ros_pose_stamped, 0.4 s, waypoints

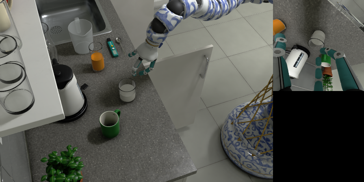R 925 -83 166, 38 0 -93, -4 100 -2, 74, tips 0 -98 139, 12 7 147, -21 12 147. Camera 1223 750 1143, -20 -59 -78, -94 34 -1
pose: {position: {x: 0.9251, y: -0.0834, z: 0.1656}, orientation: {x: -0.019, y: 0.981, z: -0.005, w: 0.193}}
gripper: {position: 0.0744}
thumb: {thumb_x: 0.0000, thumb_y: -0.0977, thumb_z: 0.1390}
index: {index_x: 0.0117, index_y: 0.0067, index_z: 0.1466}
middle: {middle_x: -0.0212, middle_y: 0.0122, middle_z: 0.1466}

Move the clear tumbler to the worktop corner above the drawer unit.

pose: {position: {x: 0.9183, y: -0.0880, z: 0.1470}, orientation: {x: -0.004, y: 0.978, z: -0.010, w: 0.206}}
thumb: {thumb_x: 0.0000, thumb_y: -0.0979, thumb_z: 0.1389}
index: {index_x: 0.0124, index_y: 0.0073, index_z: 0.1471}
middle: {middle_x: -0.0217, middle_y: 0.0119, middle_z: 0.1464}
